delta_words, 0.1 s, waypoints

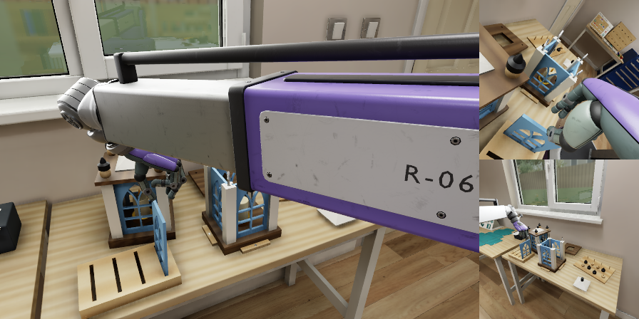R -159 350 545, -4 100 -2, 90 4 44, 21, tips 15 29 122, 23 65 123, 6 66 123, -9 31 78, -18 32 70. Base. Camera 550, 0 44 90, 100 -1 0

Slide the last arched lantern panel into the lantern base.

R left 9 down 11 near 9 tipaway 0 open 1t500500500i500500500m500500500r500500499l500500501 B500500500
